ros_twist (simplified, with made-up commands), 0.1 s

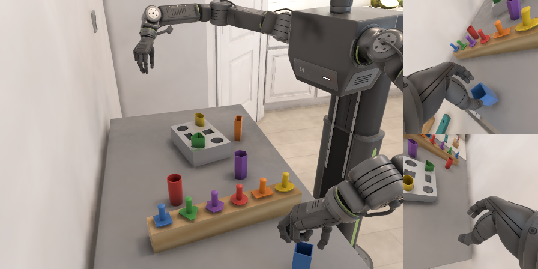R 541 -451 239, 0 0 -100, 70 72 0, 48, tips 13 9 105, 20 70 106, 5 70 105, -8 34 55, -18 33 50. L 521 419 108, 0 0 -100, -64 76 0, 48, tips 13 -9 105, 20 -69 105, 5 -70 105, -8 -34 56, -18 -33 50. Base. Camera 900 760 610, -38 -79 -47, -89 45 -4

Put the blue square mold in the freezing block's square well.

right_twist: {linear: {x: 0.000, y: 0.000, z: 0.000}, angular: {x: 0.00, y: 0.00, z: 0.00}}
right_gripper: {position: 0.048}
right_thumb: {thumb_x: 0.000, thumb_y: 0.000, thumb_z: 0.000}
right_index: {index_x: 0.000, index_y: 0.000, index_z: 0.000}
right_middle: {middle_x: 0.000, middle_y: 0.000, middle_z: 0.000}
right_ring: {ring_x: 0.000, ring_y: 0.000, ring_z: 0.000}
right_little: {little_x: 0.000, little_y: 0.000, little_z: 0.000}
left_twist: {linear: {x: -0.002, y: -0.005, z: -0.084}, angular: {x: 0.00, y: 0.00, z: 0.00}}
left_gripper: {position: 0.048}
left_thumb: {thumb_x: 0.000, thumb_y: 0.000, thumb_z: 0.000}
left_index: {index_x: 0.000, index_y: 0.000, index_z: 0.000}
left_middle: {middle_x: 0.000, middle_y: 0.000, middle_z: 0.000}
left_ring: {ring_x: 0.000, ring_y: 0.000, ring_z: 0.000}
left_little: {little_x: 0.000, little_y: 0.000, little_z: 0.000}
cmd_vel: {linear: {x: 0.000, y: 0.000}, angular: {z: 0.00}}
